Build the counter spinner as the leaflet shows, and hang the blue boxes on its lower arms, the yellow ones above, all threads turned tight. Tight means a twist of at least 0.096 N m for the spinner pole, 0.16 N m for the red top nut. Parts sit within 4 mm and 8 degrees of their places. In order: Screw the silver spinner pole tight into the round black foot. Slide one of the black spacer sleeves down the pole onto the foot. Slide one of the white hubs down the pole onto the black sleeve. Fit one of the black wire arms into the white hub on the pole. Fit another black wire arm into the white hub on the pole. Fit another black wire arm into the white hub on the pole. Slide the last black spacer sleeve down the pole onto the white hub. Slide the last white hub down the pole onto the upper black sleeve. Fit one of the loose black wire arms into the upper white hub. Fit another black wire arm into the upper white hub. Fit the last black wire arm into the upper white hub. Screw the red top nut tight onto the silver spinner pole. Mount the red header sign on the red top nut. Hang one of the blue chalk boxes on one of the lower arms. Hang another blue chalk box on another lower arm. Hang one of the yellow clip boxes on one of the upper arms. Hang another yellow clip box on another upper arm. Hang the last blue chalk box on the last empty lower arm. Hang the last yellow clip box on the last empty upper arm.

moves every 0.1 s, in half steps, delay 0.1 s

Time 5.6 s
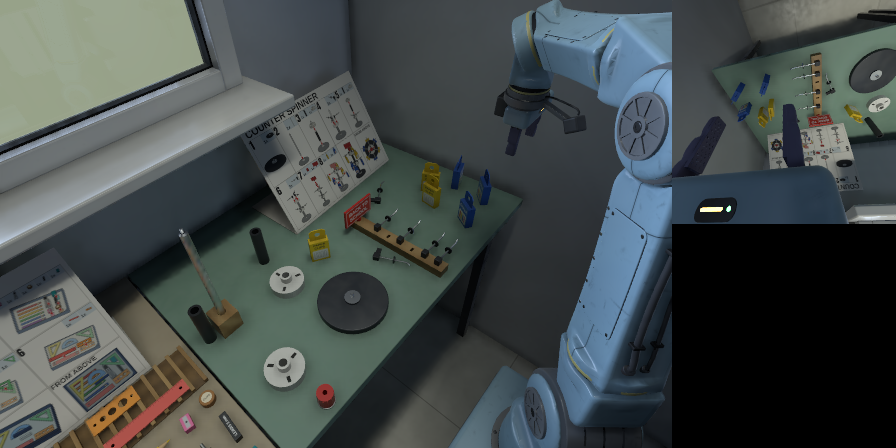C543 R576609404500600499431500428072e575547323

hold
R500498500
R500490500e500490500
R500478500e500478500
R500468500e500466500
R500460500e500460500
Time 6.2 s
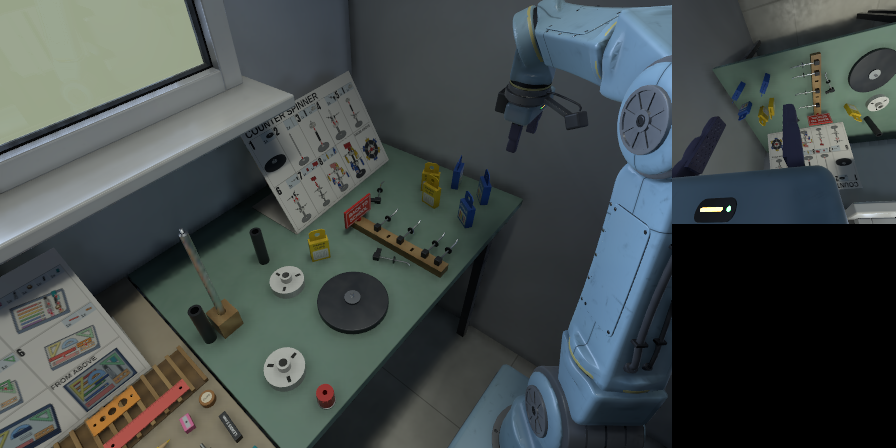C543 R576606404500600499431500428072e575545323

R500452500e500458500
R500448500e500458500
R500454500e500458500
R500458500e500458500
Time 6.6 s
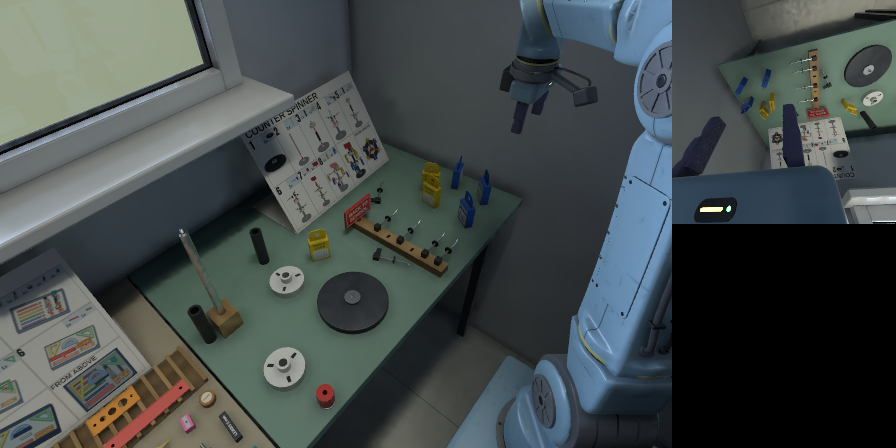C543 R576594404500600500431500428072e575533323

R500458500e500458500
R500458500e500458500
R500462500e500458500
R500460500e500458500
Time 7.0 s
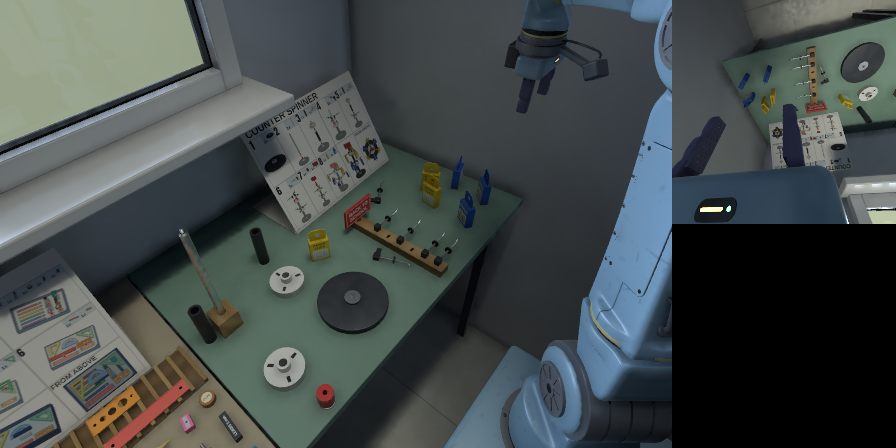C543 R576585404500600500431500428072e575524323

R500458500e500460500
R500460500e500460500
R500460500e500460500
R500460500e500460500
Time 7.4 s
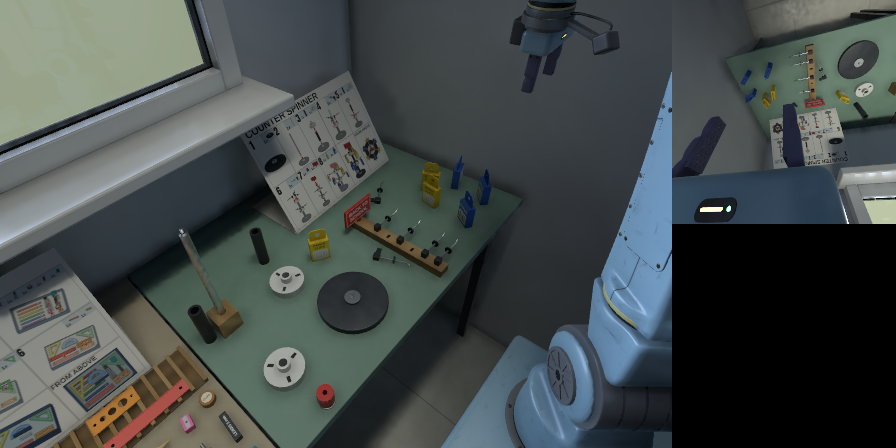C543 R576576404500600499431500428072e575515323

R500460500e500460500
R500462500e500460500
R500462500e500460500
R500462500e500460500
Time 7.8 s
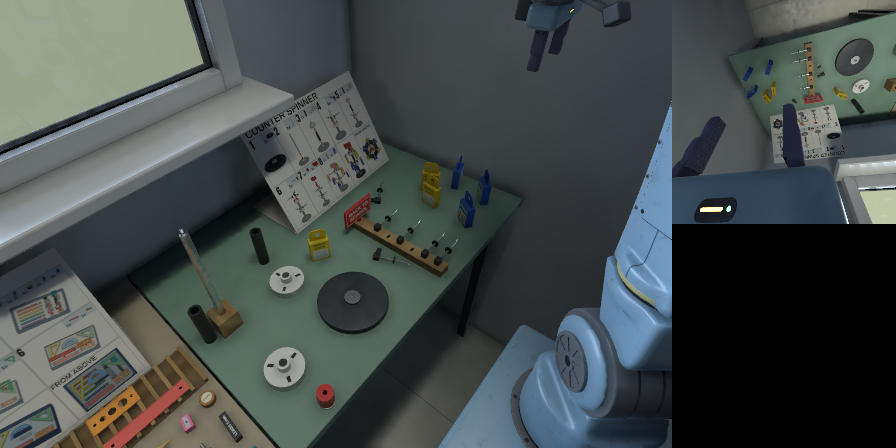C543 R576568404500600499431500428072e575509323

R500462500e500460500
R500460500e500460500
R500462500e500460500
R500468500e500460502
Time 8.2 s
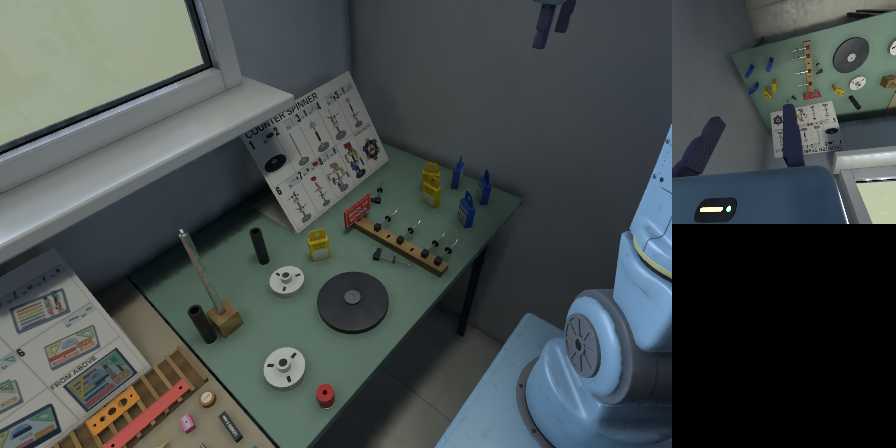C543 R576559404500600499431500428072e575498323

R500478500e500466502
R500490500
hold
hold
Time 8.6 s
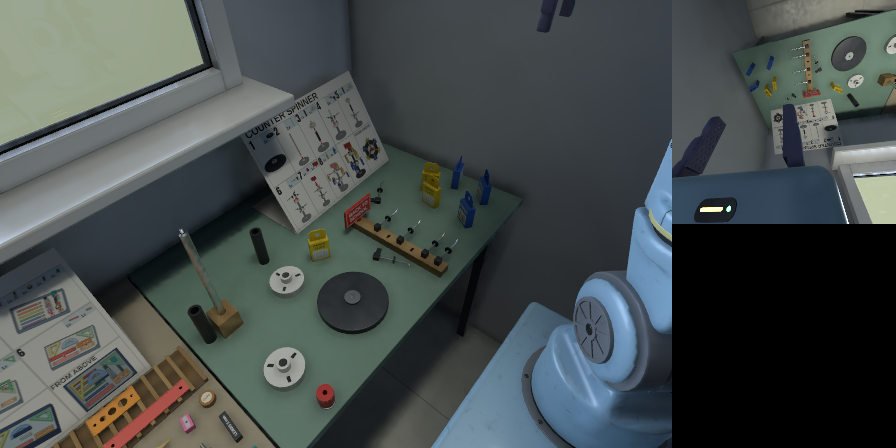C543 R576555404500600499431500428072e575493323

hold
hold
R475500494498488500500
R445504488496476501500
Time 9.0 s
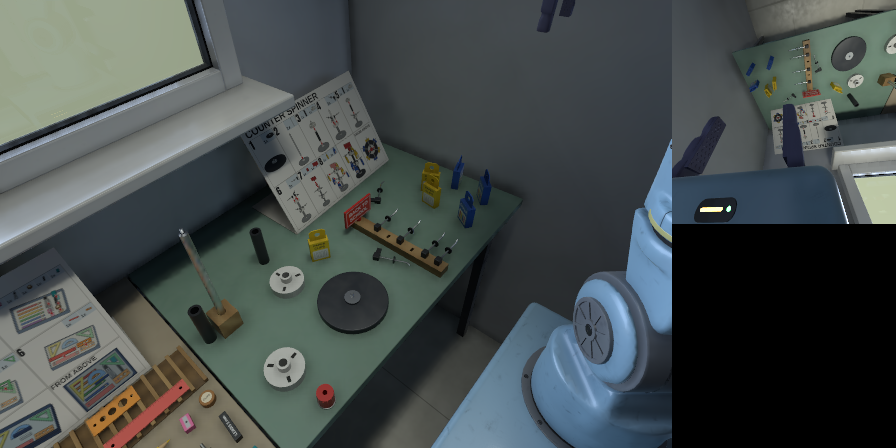C543 R576555404500600499432500427072e575493323

R416510480496458501500
R398516476494444501500
R389520472494440503500
R383524472494440503496
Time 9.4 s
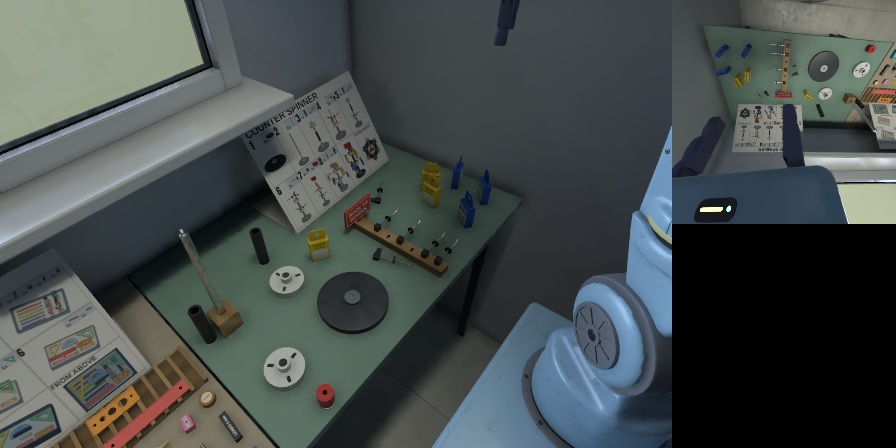C543 R556557399500600495461496408072e573493322

R383526470495442503500
R383528472495444505462
R385530472497446506500
R385532472497446506471
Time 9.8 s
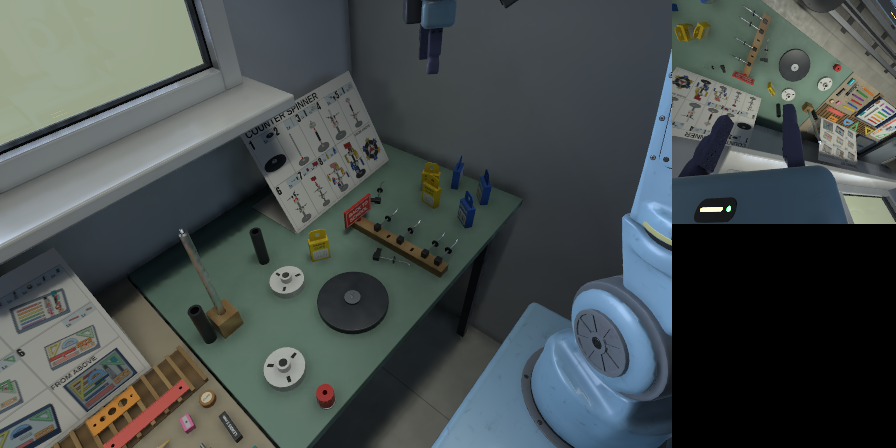C543 R527564392500600491510491401049e566495327

R383536470499446506500
R385538474499448506500
R386538474499452504500
R387538472501454504500
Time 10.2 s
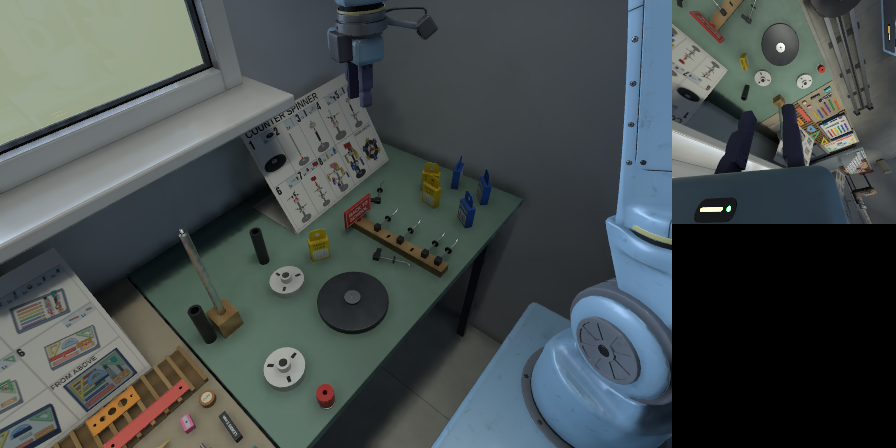C543 R505572387501600490544491411032e560497334

R387542472503454506500
R387544472503454506500
R389546472503456505500
R391548473504456503500
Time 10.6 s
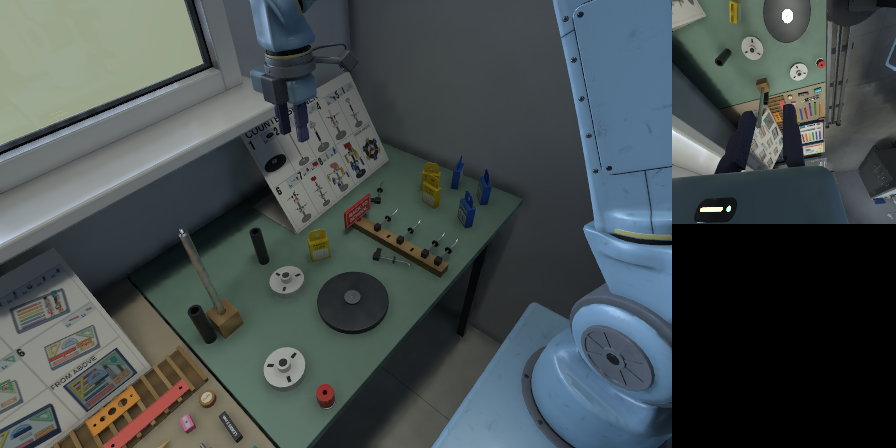C543 R477582379501600492576494435032e544506345

R391552473506458503500
R390554475506462503500
R392556475508462503500
R396558475508464503500
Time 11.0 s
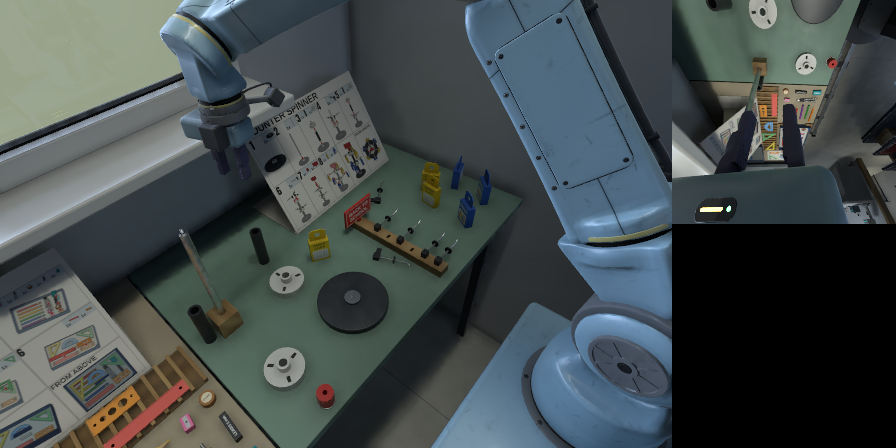C543 R456592374501600495591497458032e531514349

R403558474506472503500
R412558478506480501500
R433548485
R455536490
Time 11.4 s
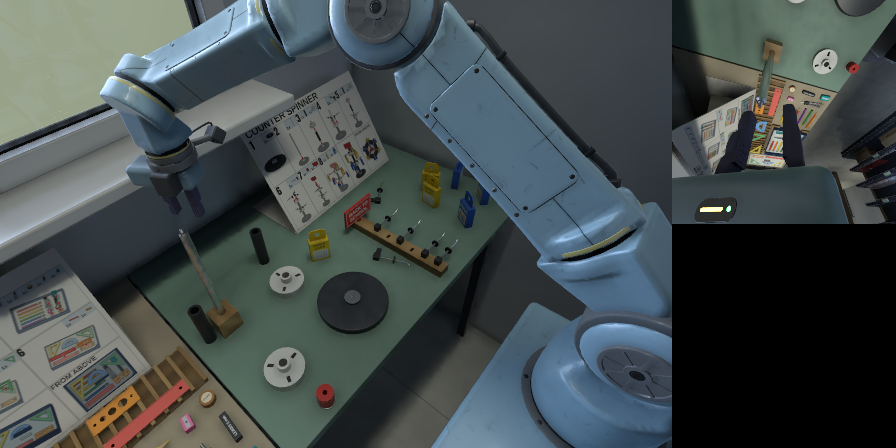C543 R435605368501600500597499477032e513528350

R478518497
hold
hold
hold
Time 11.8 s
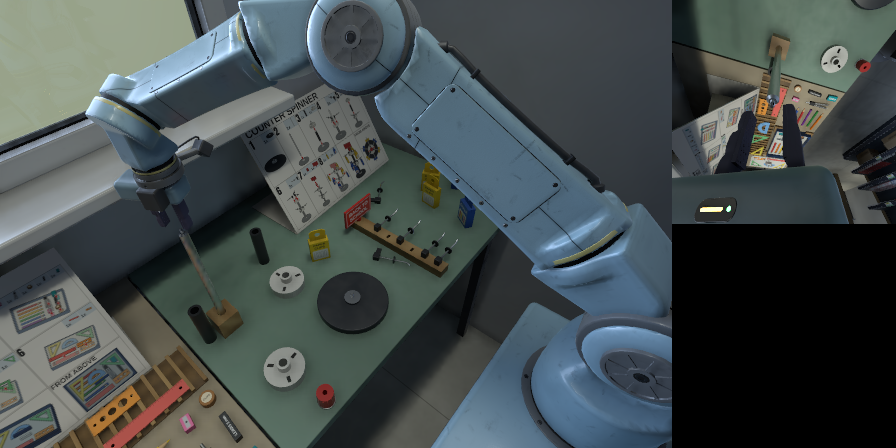C543 R431608367501600500597499477032e507534350

R500524500
R500548500500498500500e494520517
R500558502
R498552502
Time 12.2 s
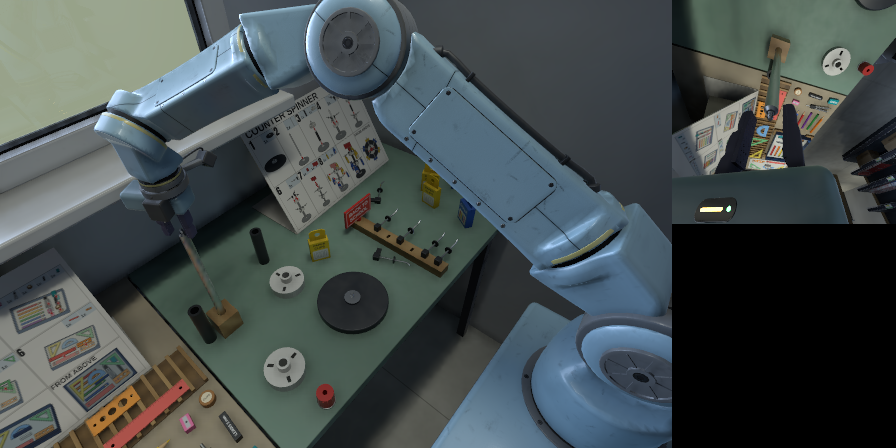C543 R431615367501600500597499477032e506536351

R494542501
R490530503
R494518503
hold
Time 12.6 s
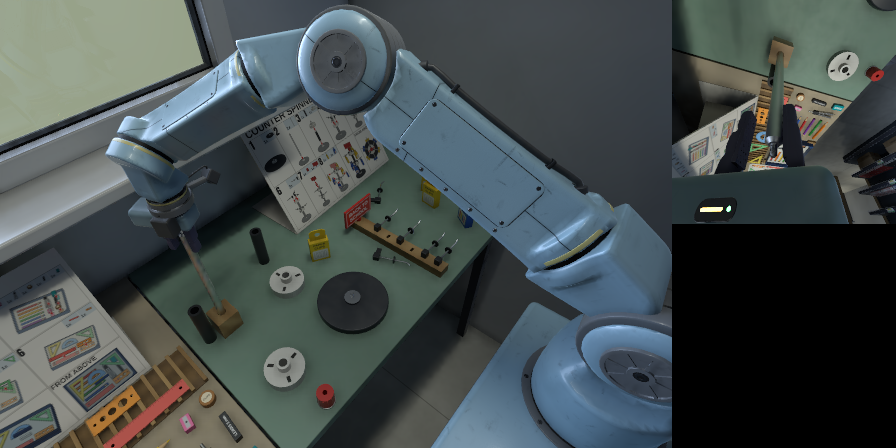C543 R430624368501600500597499477032e503541353

hold
R500500500500500500467
hold
hold
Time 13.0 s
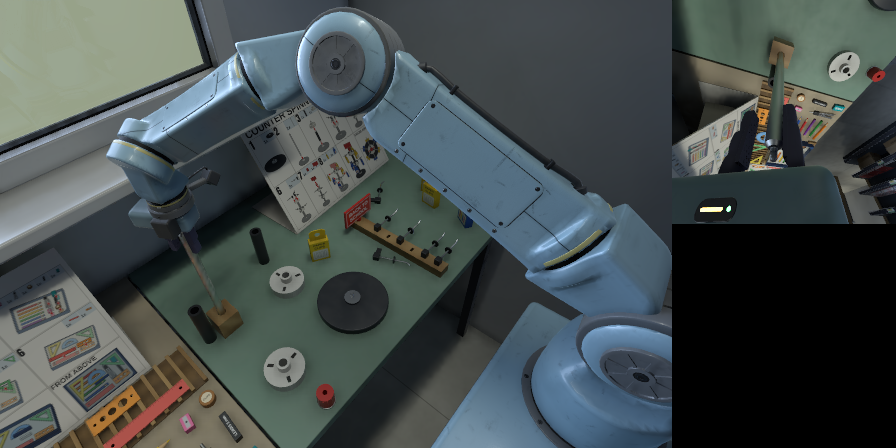C543 R430624368501600500597499477025e503541353

hold
hold
hold
R500496500
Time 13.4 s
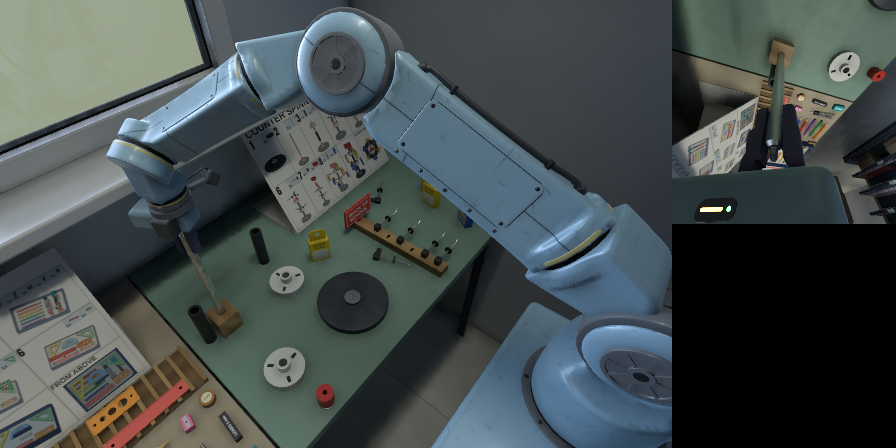C543 R430624368501600500597499477015e503541353

R500482500
R500466500
R500454498
R500452498
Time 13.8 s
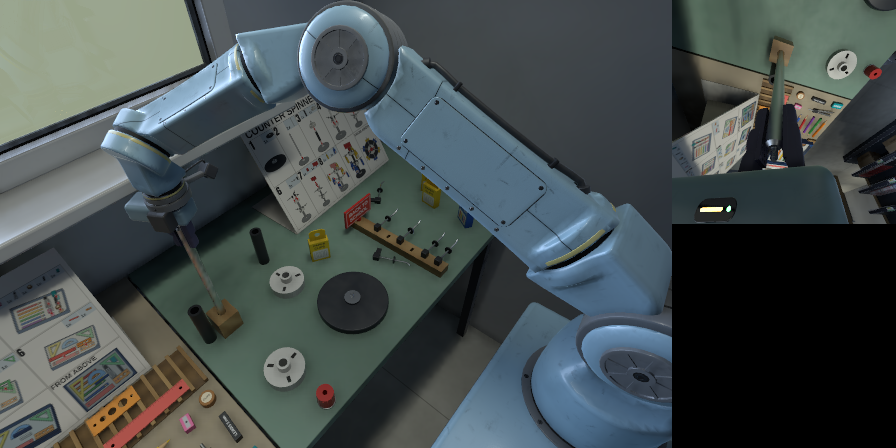C543 R430619368501600500597499477014e504540353

R500456500
R500464500
R498478500
hold
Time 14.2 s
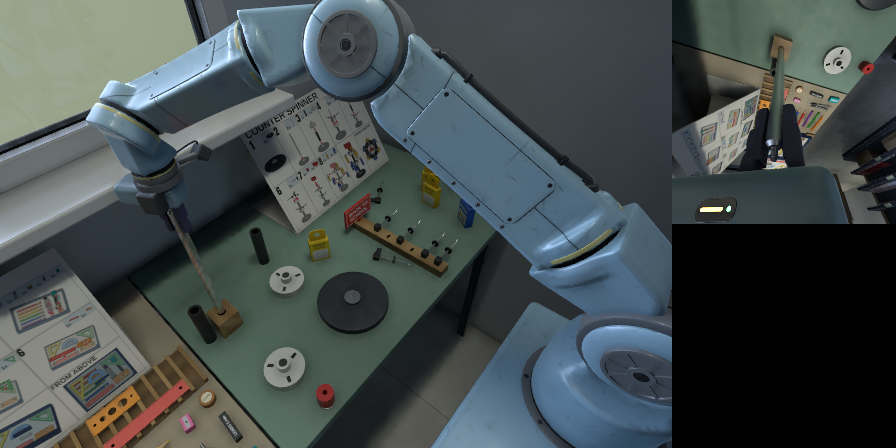C543 R430610367501600500597499477014e506536350

hold
hold
R525498506500494500500
R555498512502484500500
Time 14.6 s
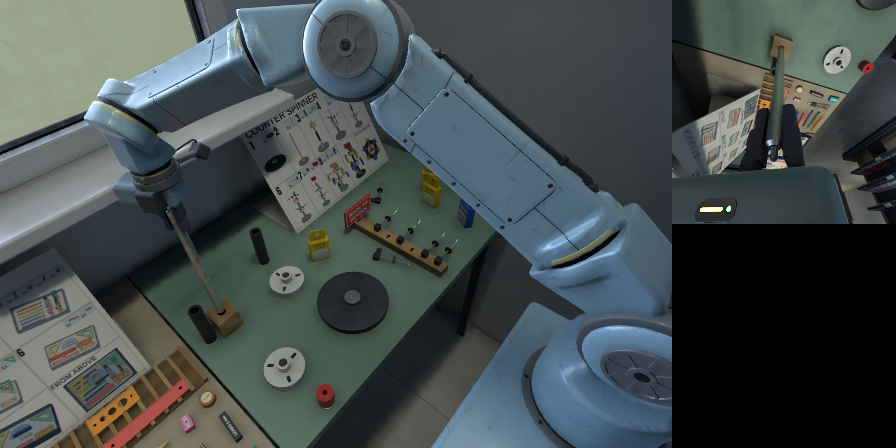C543 R431610368501600500598499479014e507534351

R582494519502474498500
R600496522501466496500
R614498524501462496500
R620498525501460496500
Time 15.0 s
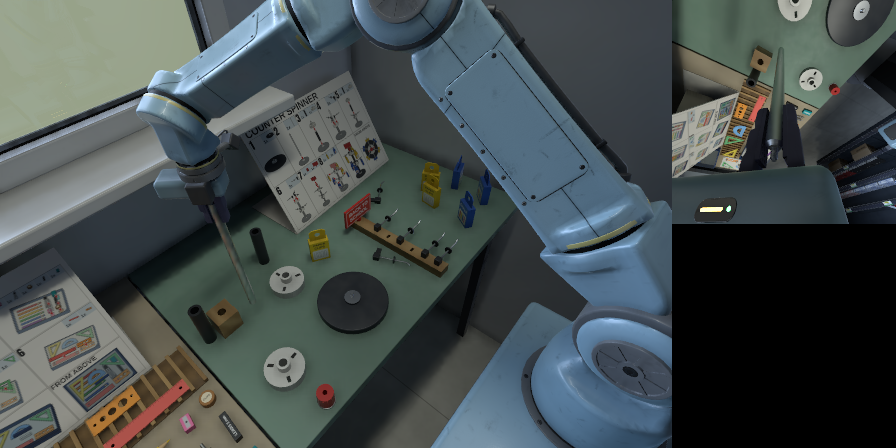C543 R449610372502600502600498500014e518526354

R618498522500460498500
R620500521498460498500
R623500519496458499500
R617502518496458499500
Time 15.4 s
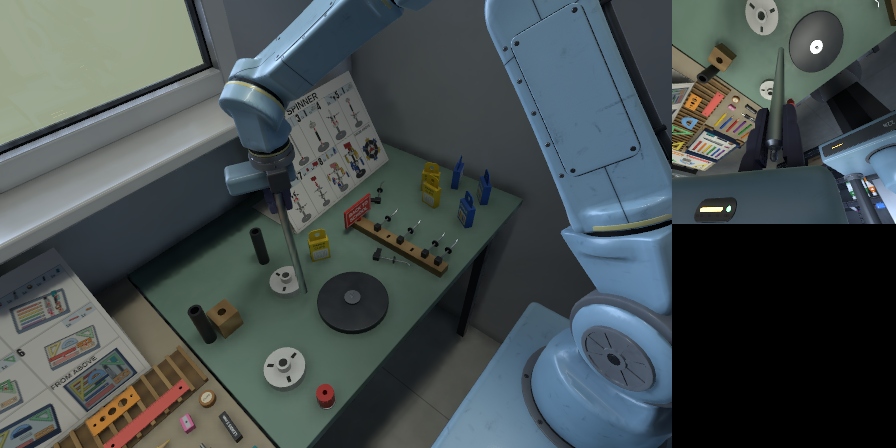C543 R479610377502600502594497535014e543513356

R605502517496462501500
R587504512496466501500
R555514508498478502500
R526522504
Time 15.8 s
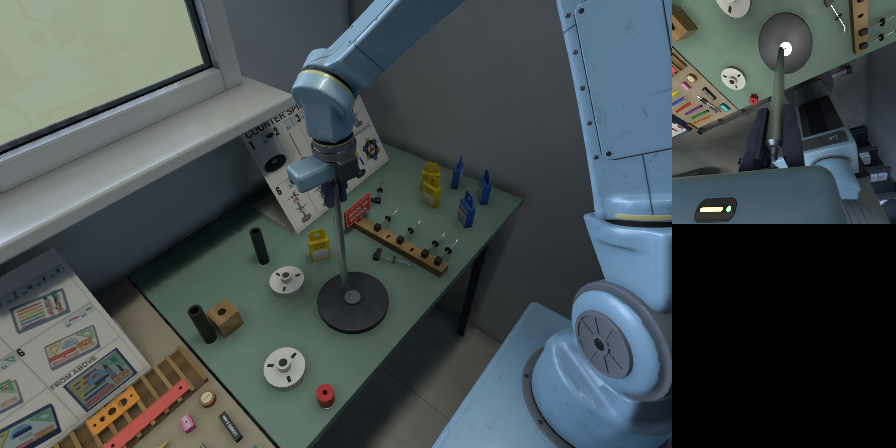C543 R498611379500600500583500556014e557509357

R508516501500498500500
hold
hold
hold
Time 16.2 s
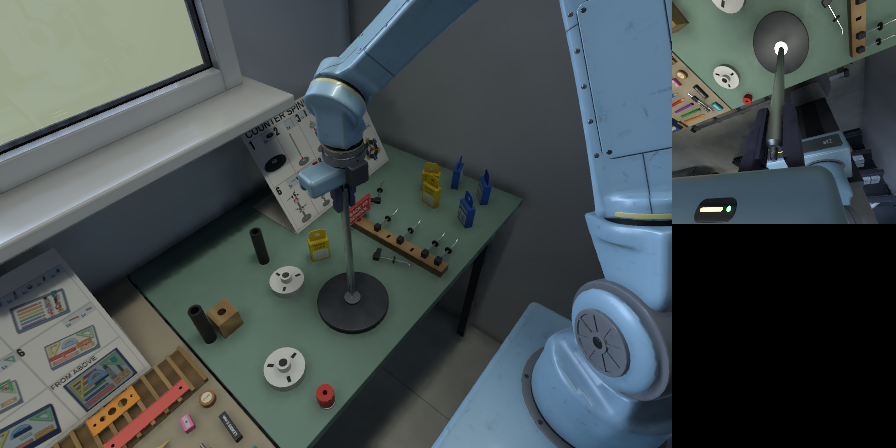C543 R499613379500600500582500557014e557509357

R500508500
R500516498
R498518498
R498514498
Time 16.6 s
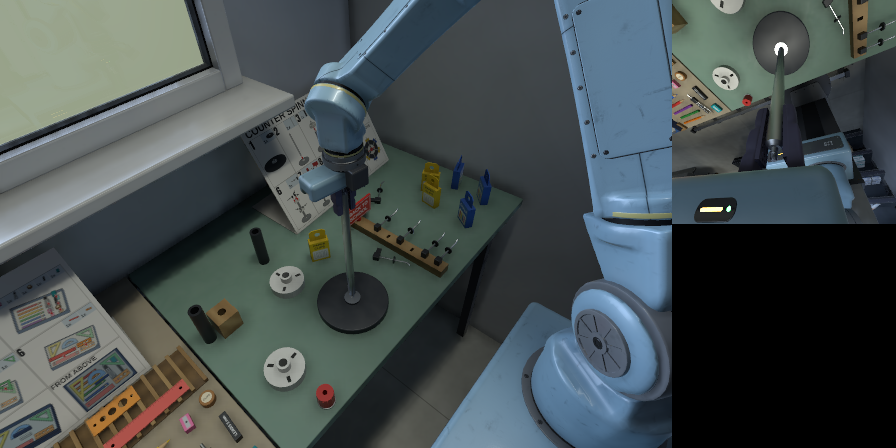C543 R499616379500600500582500557014e556510358

R500512500
hold
hold
hold
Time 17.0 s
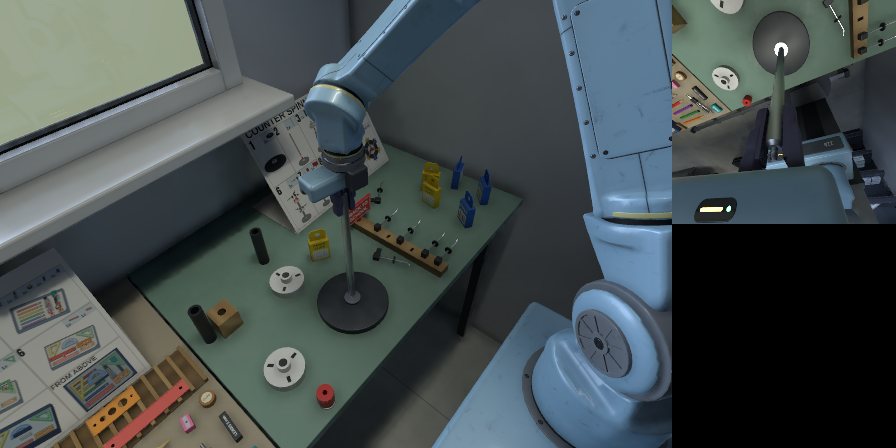C543 R499616379500600500582500557014e556510359

R500500498
R500488498
R500486498
hold
hold
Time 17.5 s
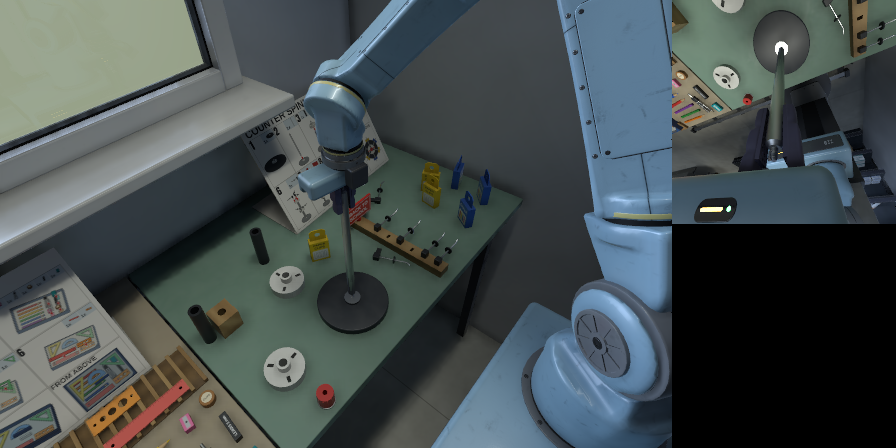C543 R499614379500600500582500557014e557509357

hold
R502506500
R502512500
R500514500
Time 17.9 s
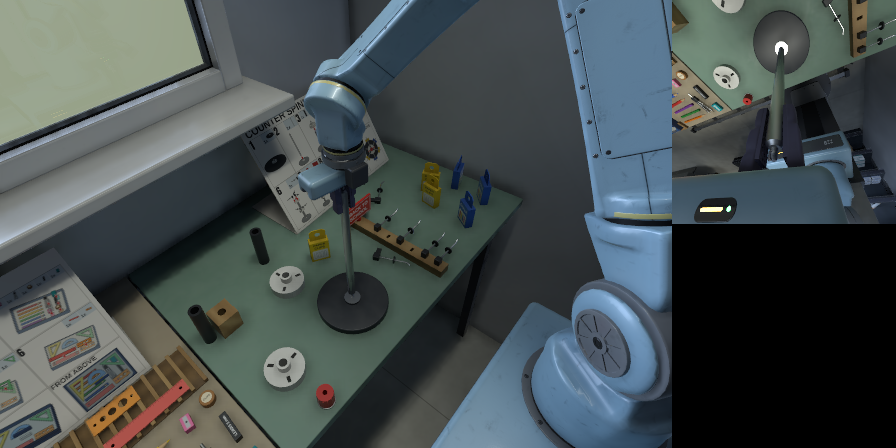C543 R499614379500600500582500557014e557509358

R500514500
hold
hold
hold
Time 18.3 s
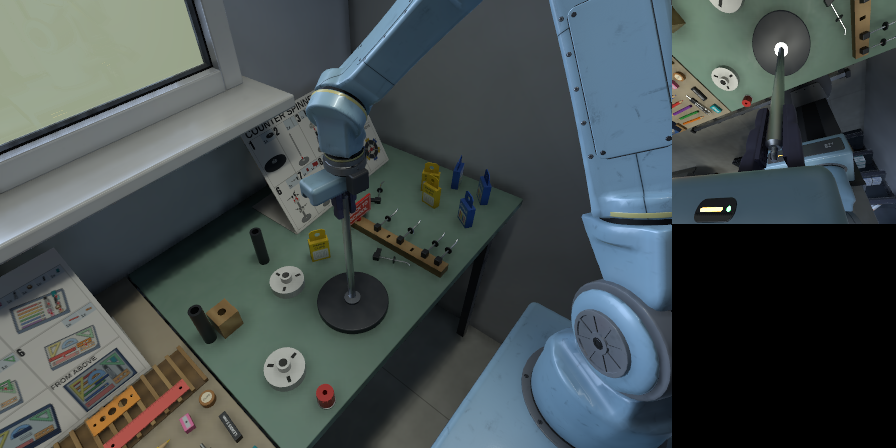C543 R499617379500600500582500557014e556510359

hold
hold
R500502502
R500502502500506500500
R502504500500536500500
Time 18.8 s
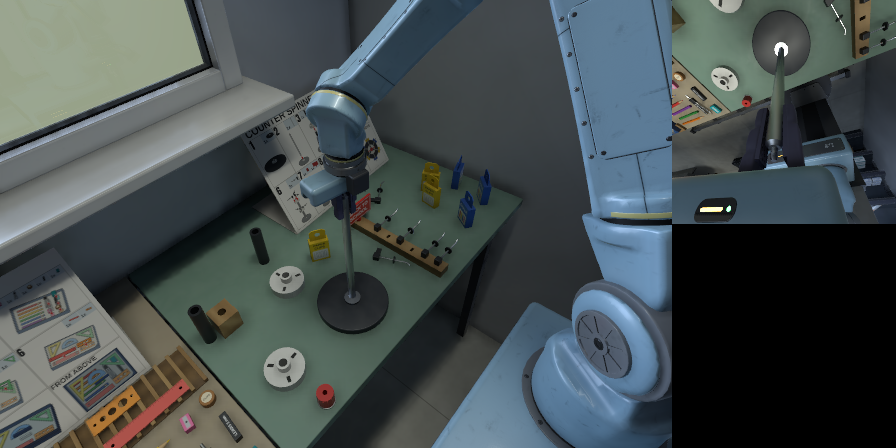C543 R499617379500600500582500557014e556511359

R503504496500568500500
R503504496500592500500
R501504494500606500500
R499504494500610500500
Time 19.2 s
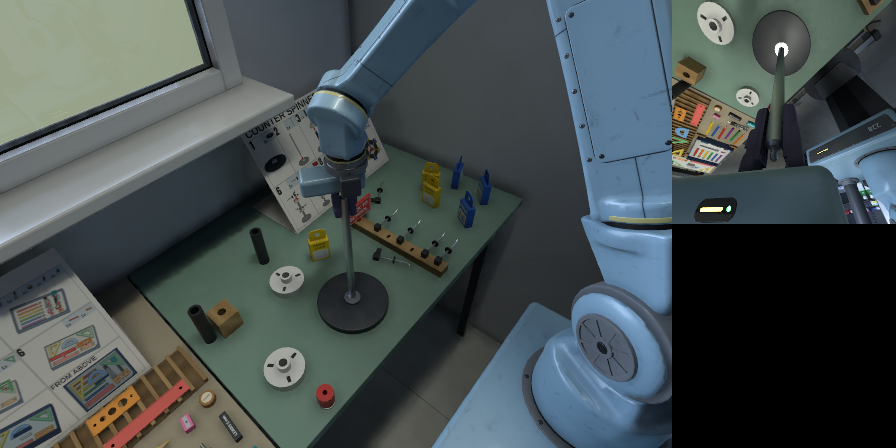C543 R500617378500600500600500496014e552508354

R499504494500614500500
R497504494500612500500
R497504494500612498500
R495504495500610498500
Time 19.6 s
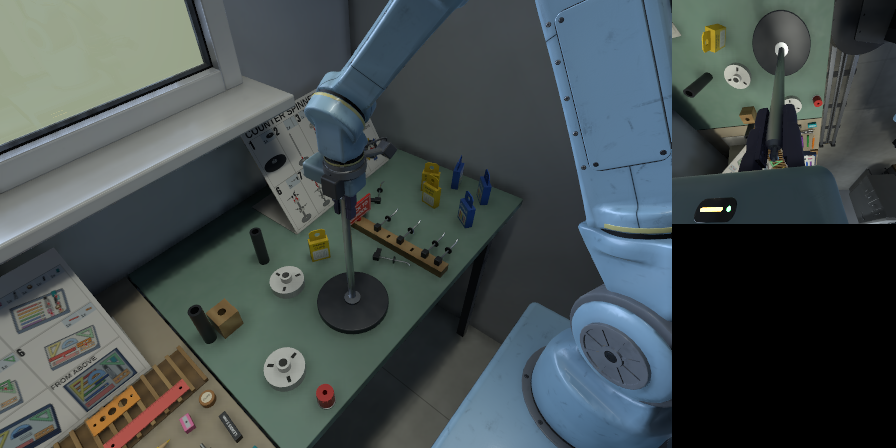C543 R499617377500600500571500429014e548507349

R495502495500612500500
R494502497500612500500
R492502499500612498500
R492502499500610498500
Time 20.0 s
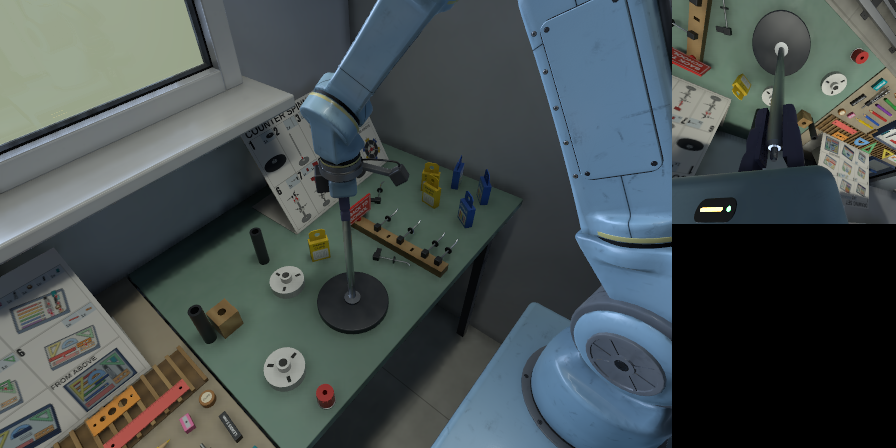C543 R498617376501600500494500400014e542506343

R494502501500612500500
R494502503500612500500
R494502503500610500500
R495502503500610500500
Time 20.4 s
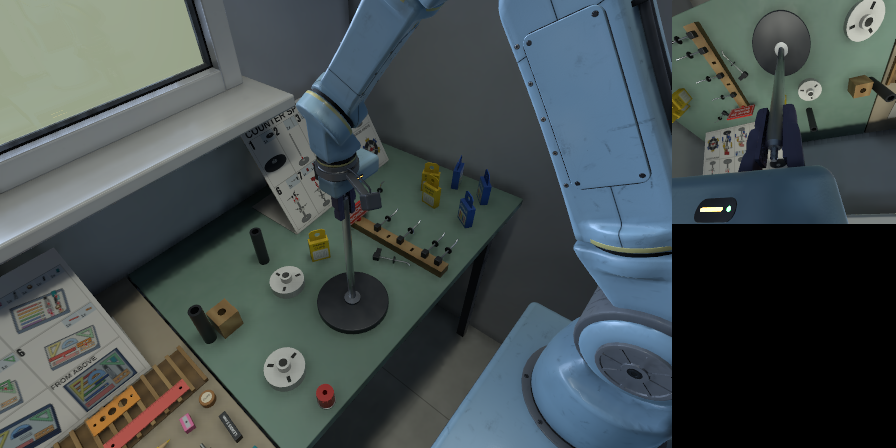C543 R496617377501600500415500447014e535506338

R495502505500610500500
R497502506500612500500
R499502506500610500500
R499502504500610500500
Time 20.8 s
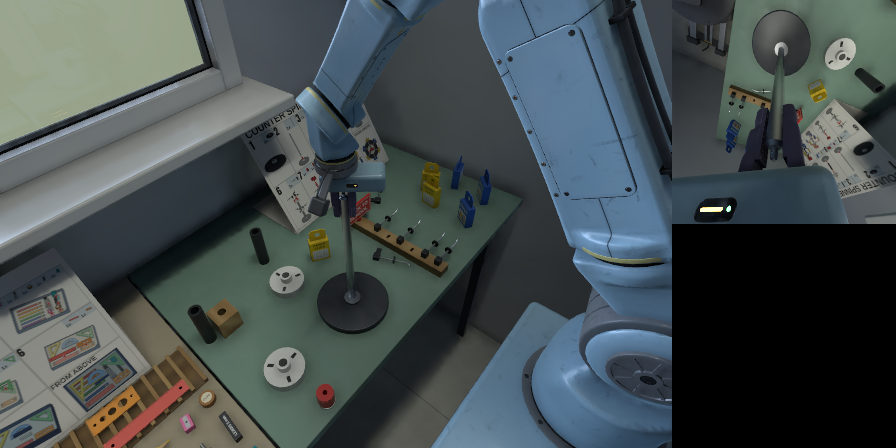C543 R496617379501600500404501528014e529507333

R501502504500610500500
R501502504500610500500
R504502503500612500500
R504502503500612500500
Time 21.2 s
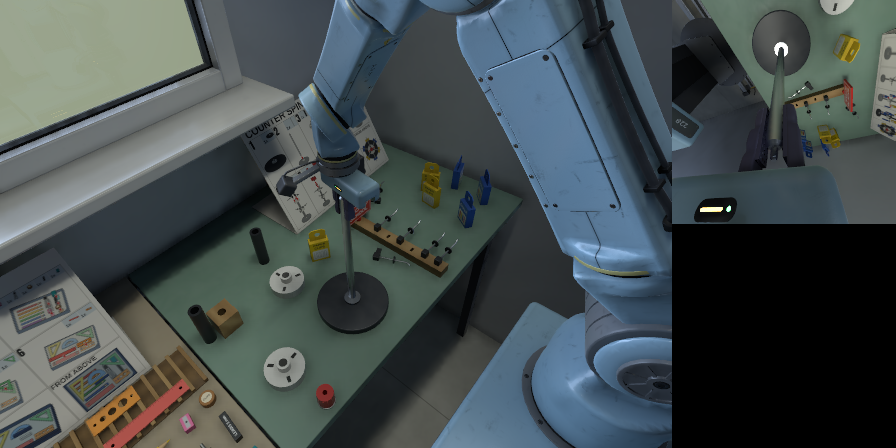C543 R497617380501600500458500591014e523509328

R504502501500610500500
R504502499500610500500
R504502499500610500500
R503502496500610500500
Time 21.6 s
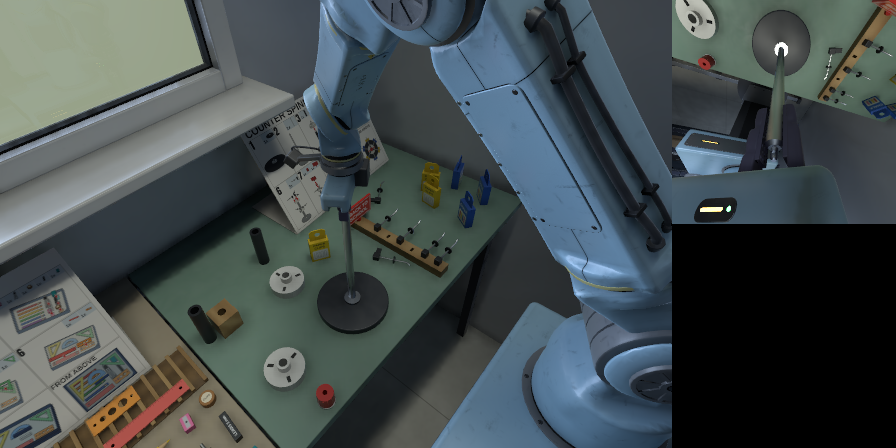C543 R499617380501600500530500596014e518511323

R503502496500608500500
R503502496500594502500e473516476
R501502496500574500500
R498502498500542500500
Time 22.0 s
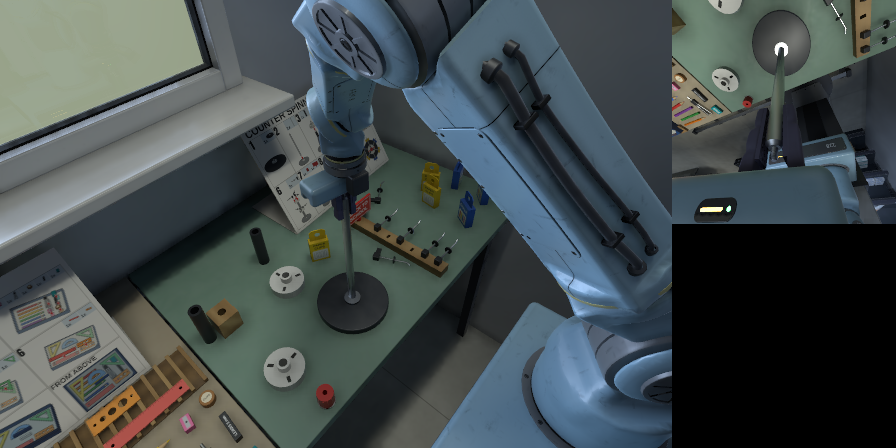C543 R500617379501600500590499544014e510516316

R498502500500514502500
hold
hold
R498502500500500502511
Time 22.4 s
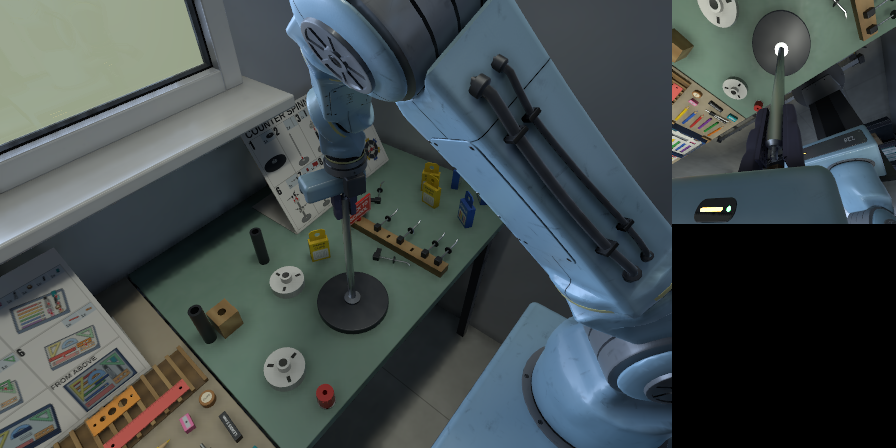C543 R500617379501600500592499538014e509516315

hold
hold
hold
R498500500500492500500
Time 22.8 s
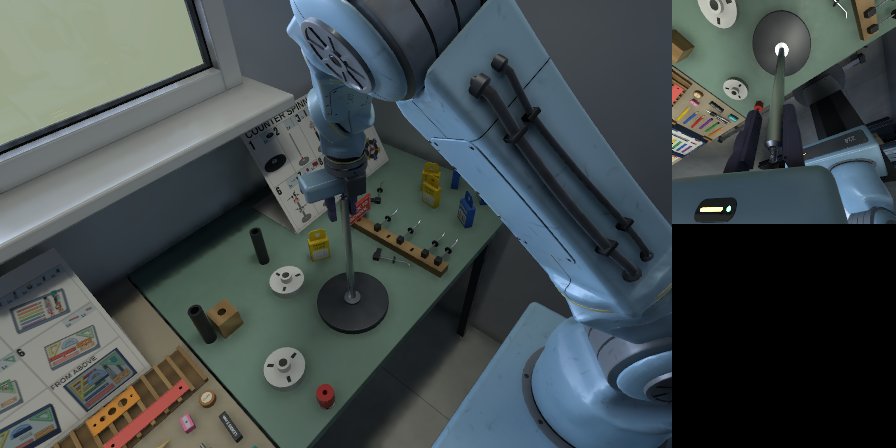C543 R500618379500600500593500538026e509516315

R499500504500464500500
R501500506500434500500
R499500508500410500500
R495498507500398500500
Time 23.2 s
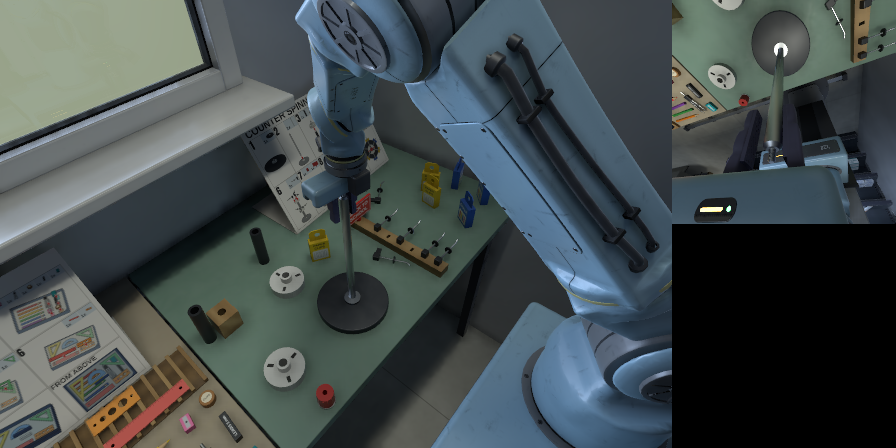C543 R500618380501600500567499574026e514513319

R491498507500394500500
R489500505500394500500
R490500501498396500500
R490500499498396500500
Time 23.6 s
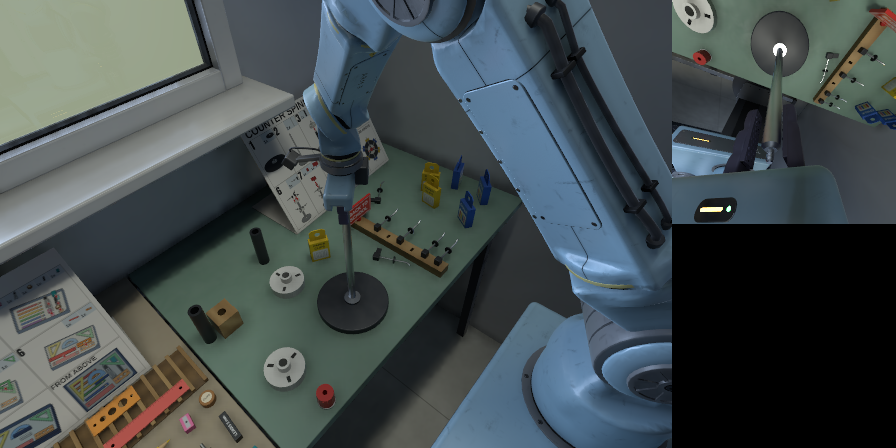C543 R498618381501600500503500600026e519511325

R490500497500394500500
R491500495500394502500
R493500493500396502500
R493500493500396500500
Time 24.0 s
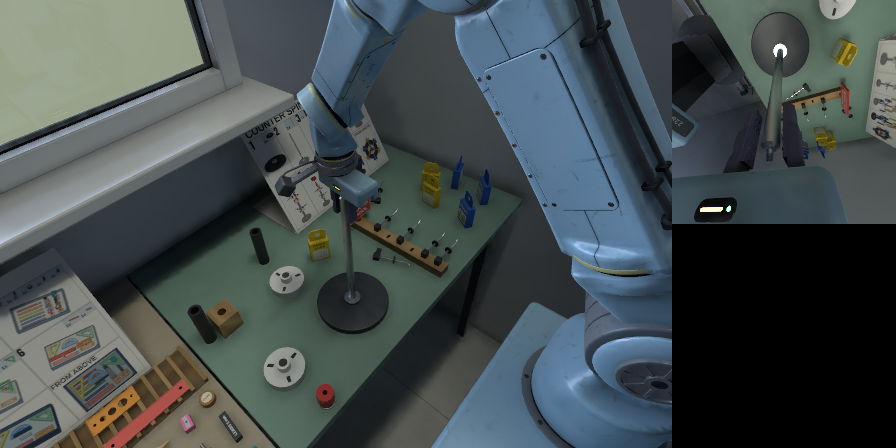C543 R496618380500600499422500563026e526508332

R495500491500394500500
R497500490500394500500
R500500488500396500500
R502500488500394500500
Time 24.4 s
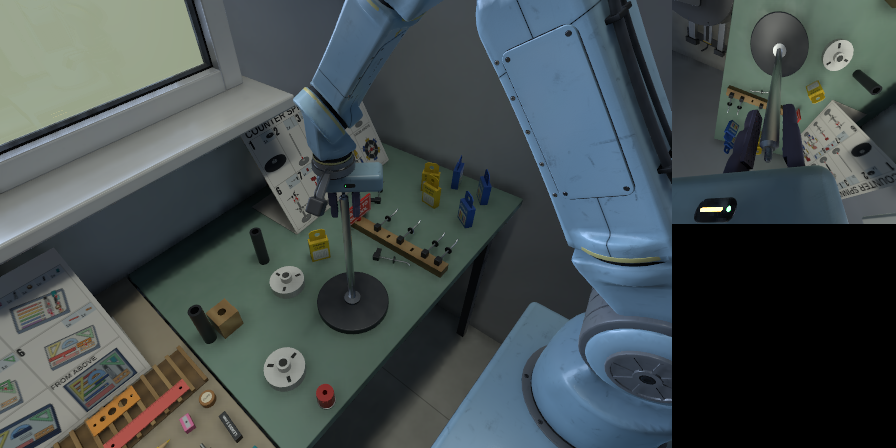C543 R495618378501600499401500487026e532507336

R505500491500396500500
R505500493500394500500
R507500493500394500500
R509500493500396500500
